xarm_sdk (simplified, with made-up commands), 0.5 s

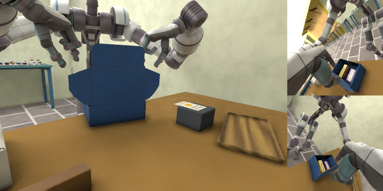R 730 -156 258, -6 33 -94, -70 66 28, 23, tips 21 28 153, 22 88 155, 9 55 93. L 675 164 255, 3 -30 -95, 51 82 -24, 23, tips 22 -28 153, 23 -88 154, 9 -54 93. Base. Camera 1323 -150 276, -89 40 -24, 40 92 4
right.set_servo_cartesian([730.1, -156.1, 257.6, 163.5, 11.2, -136.9])
right.set_gripper_position(167)
right.move_thumb(21.4, 27.8, 152.9)
right.move_index(22.1, 88.3, 154.9)
right.move_middle(9.0, 54.9, 93.2)
left.set_servo_cartesian([675.0, 164.1, 254.8, -165.6, 10.6, 150.8])
left.set_gripper_position(162)
left.move_thumb(21.7, -28.1, 152.9)
left.move_index(22.6, -88.2, 154.1)
left.move_middle(8.9, -54.1, 93.1)
base.move(0.0, 0.0, 0.0)

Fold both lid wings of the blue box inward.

right.set_servo_cartesian([730.3, -156.4, 257.4, 163.4, 11.2, -136.9])
right.set_gripper_position(165)
right.move_thumb(21.2, 28.0, 153.0)
right.move_index(22.0, 87.7, 154.9)
right.move_middle(8.9, 54.9, 93.3)
left.set_servo_cartesian([712.0, 192.9, 262.8, -163.2, 11.8, 143.0])
left.set_gripper_position(164)
left.move_thumb(21.8, -27.8, 153.0)
left.move_index(22.5, -88.5, 154.2)
left.move_middle(8.9, -54.9, 92.3)
base.move(0.0, -0.1, 0.0)
